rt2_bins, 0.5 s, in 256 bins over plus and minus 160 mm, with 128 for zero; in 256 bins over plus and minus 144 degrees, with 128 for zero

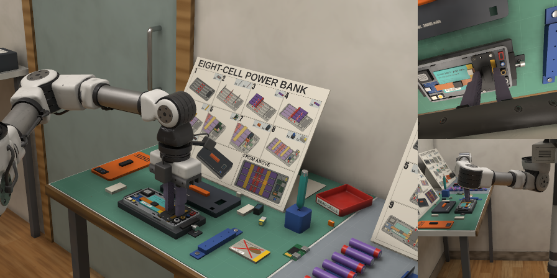R 625 -31 890, 0 0 -100, 26 -97 0, 22. Base. Camera 132 -912 1466, 51 77 -38, 84 -53 3

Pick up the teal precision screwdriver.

0 184 92 179 128 128 128 174 128 128 128
